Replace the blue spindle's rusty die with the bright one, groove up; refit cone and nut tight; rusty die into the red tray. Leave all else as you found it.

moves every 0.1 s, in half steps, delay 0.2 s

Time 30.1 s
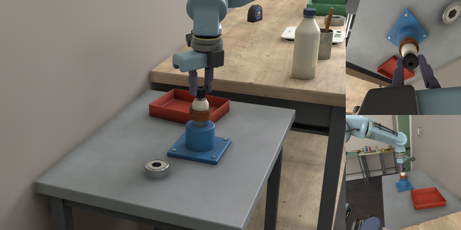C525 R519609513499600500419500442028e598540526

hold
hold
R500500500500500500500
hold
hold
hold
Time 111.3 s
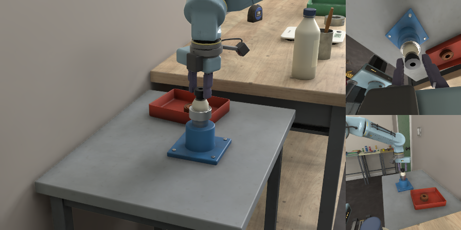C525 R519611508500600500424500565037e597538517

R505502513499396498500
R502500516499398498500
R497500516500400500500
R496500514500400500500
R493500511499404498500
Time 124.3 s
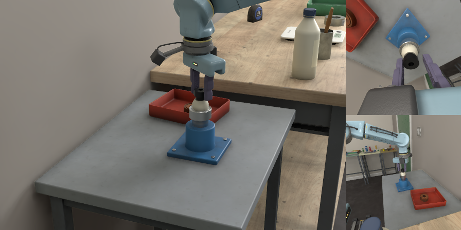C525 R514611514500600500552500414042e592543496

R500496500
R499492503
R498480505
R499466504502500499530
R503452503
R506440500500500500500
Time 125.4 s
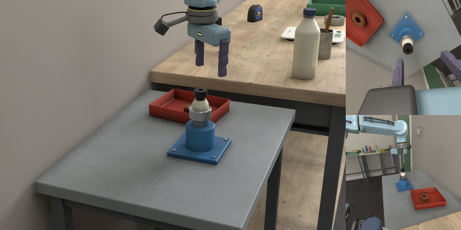C525 R518592514500600500551500414072e599537496

hold
hold
hold
hold
hold
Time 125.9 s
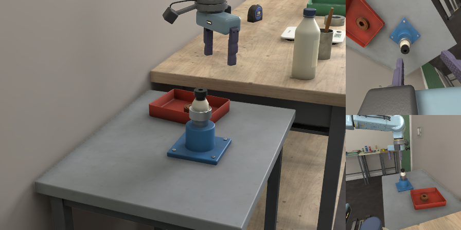C525 R521589514500600500551500414072e601535496

hold
hold
hold
hold
hold
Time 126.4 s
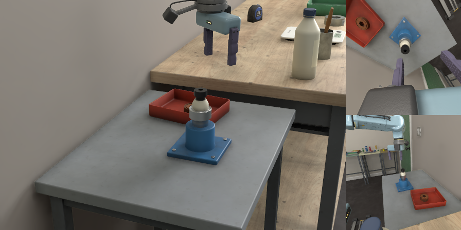C525 R521589514500600500551500414072e601535496

hold
hold
hold
hold
hold
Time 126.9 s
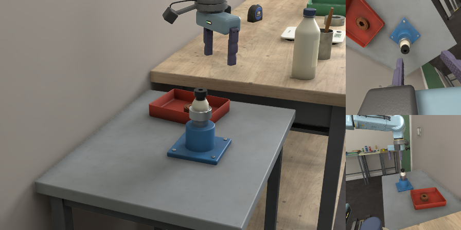C525 R521589514500600500551500414072e601535496

done
